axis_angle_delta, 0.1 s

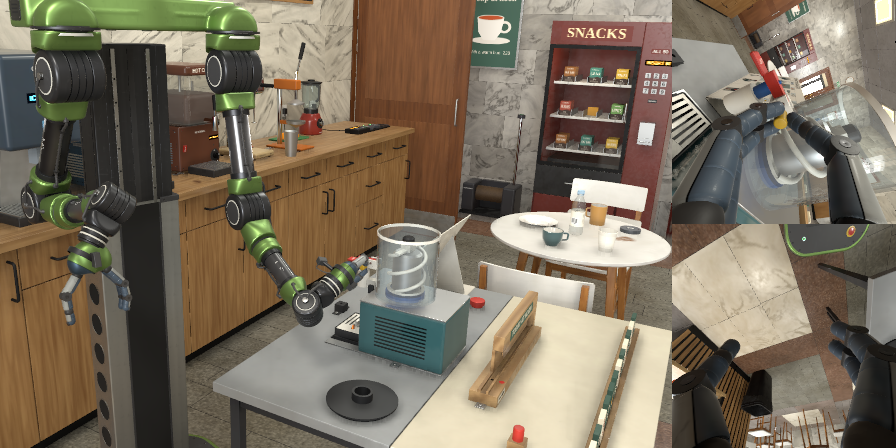R 269 -284 1032, 18 0 -98, 3 100 1, 100, tips 0 -59 145, 12 58 147, -12 58 146. L 406 409 1003, -27 96 -5, 47 17 86, 3, tips 0 10 144, 12 -8 146, -12 -11 146. Base. Camera 1527 -826 1623, -68 68 -29, 70 71 3

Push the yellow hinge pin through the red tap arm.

right position: 0.0 0.0 0.0; rotation: -0.72 -0.70 -0.07 0.1; gripper: 10.0; thumb: 0.0 0.0 0.0; index: 0.0 0.0 0.0; middle: 0.0 0.0 0.0
left position: -0.2 0.5 0.0; gripper: 0.0; thumb: 0.0 -0.7 -0.3; index: 0.0 0.5 -0.2; middle: 0.0 0.8 -0.3
base: 0.0 0.0 0.0
